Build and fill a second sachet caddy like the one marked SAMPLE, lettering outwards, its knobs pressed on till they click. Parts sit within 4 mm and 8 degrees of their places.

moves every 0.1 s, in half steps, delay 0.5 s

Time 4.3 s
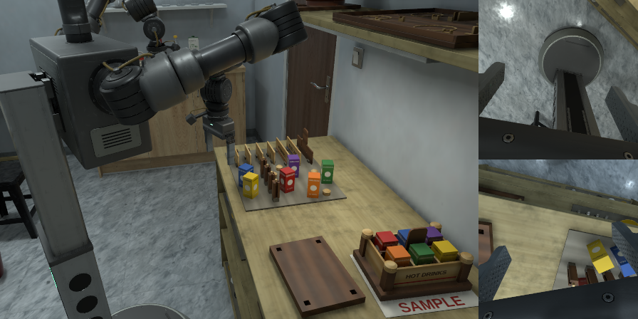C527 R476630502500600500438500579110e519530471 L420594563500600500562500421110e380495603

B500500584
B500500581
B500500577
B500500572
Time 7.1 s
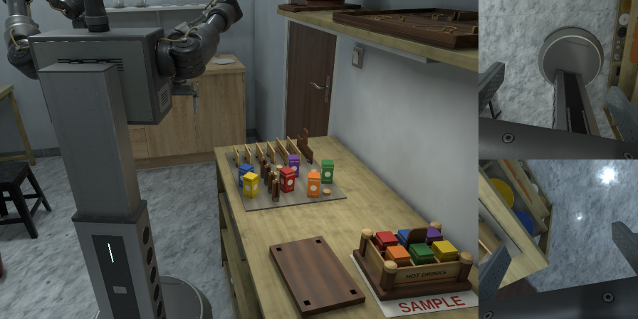C527 R431630608500600500400500509110e483530619 L348594611500600500600500491110e291498611

B504500496
B500500488
B499500476
Le504492495 B499500465
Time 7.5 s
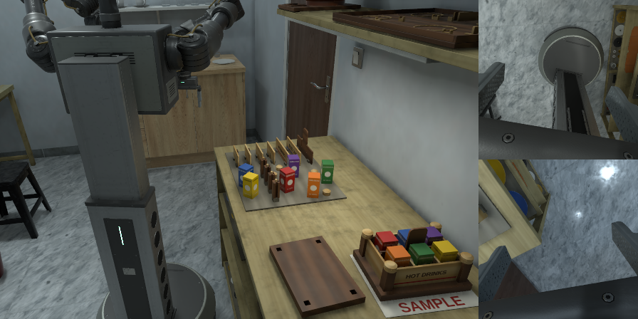C527 R433630629500600500400500509110e485530640 L350594632500600499600500491110e293498631

R506502502 L505500504 B500500454
L505500504 B500500445
B500500437
R501498496 B500500430
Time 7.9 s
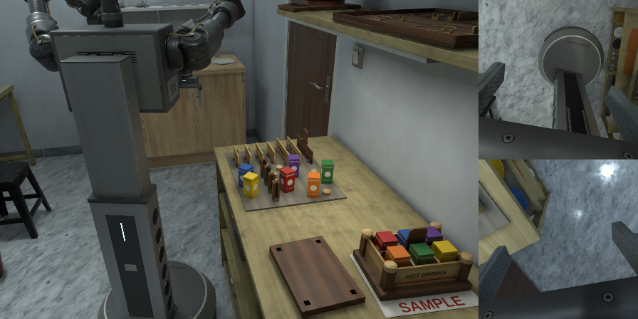C527 R434630631500600500401500511110e486530642 L351594635500600500599500490110e294498636

Le501506504 B500500424
L501500498 B500500420
L503500499 B500500419
L502500501 B500500417
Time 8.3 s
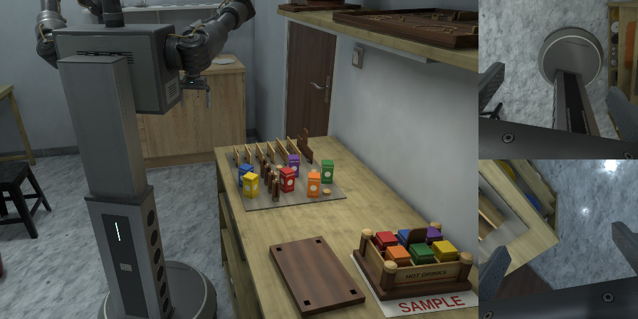C527 R445630625500600500403500523110e498530629 L363594639500600500597500477110e307497646

B500500420
B500500423
B500500427
B500500435
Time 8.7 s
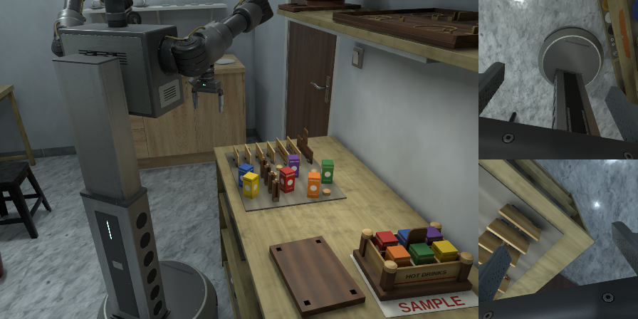C527 R461630611500600500410500543110e513530604 L383594642500600500590500457110e330497662

B500500441
R499500502 B500500451
L497500501 B500500460
B500500471
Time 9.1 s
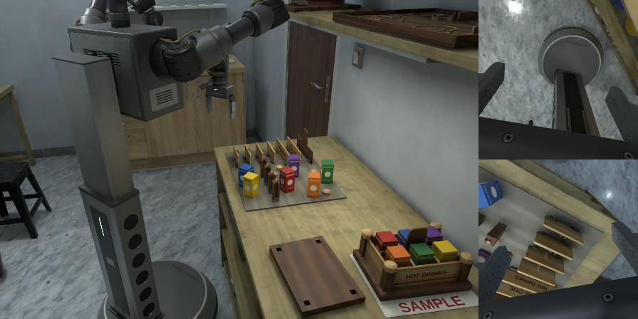C527 R474630592500600500423500563110e523530573 L407594641500600500578500437110e359497673

B500500483
R497500503 L496500501
hold
hold
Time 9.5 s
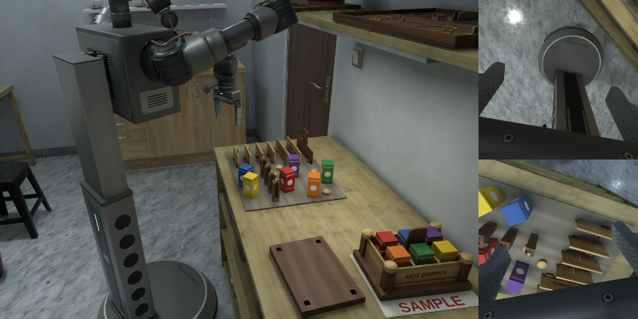C527 R481630577500600500435500576110e526530549 L423594636500600500566500424110e382497676

L499500502
hold
hold
hold
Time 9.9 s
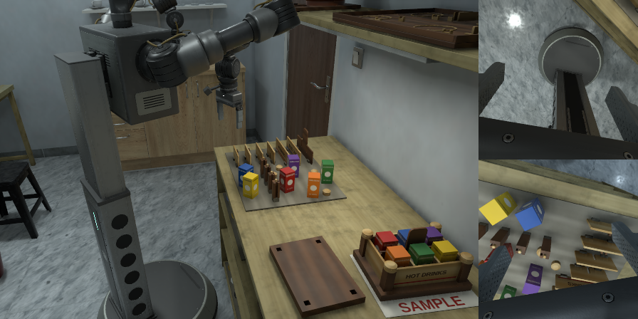C527 R483630572500600500439500579110e526530541 L428594634500600500561500421110e389497677

hold
R504504495500508500460
R513510487500518500460
R525518477500532500460
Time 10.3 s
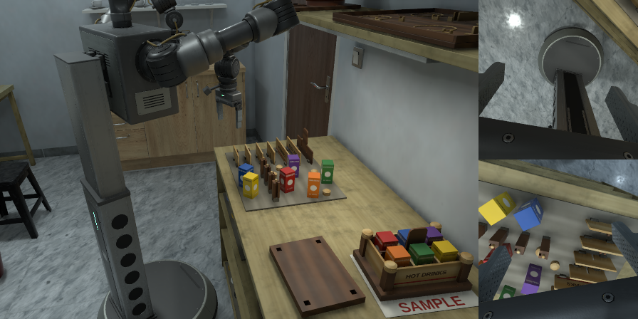C527 R482630572500600500439500579110e526530542 L427594635500600500561500421110e389498677

R534526467500546500460
R544534458500560500460
R548538453500568500467
R551540450500572500500e527532427
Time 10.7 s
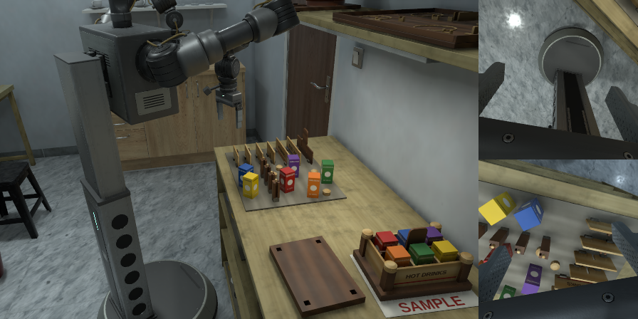C527 R483630572500600500440500580110e526530541 L427594635500600500561500421110e389498677

R551540450500572500500e523530426
R551538450500572500500
R551538450500572500500
R551540450500570500500
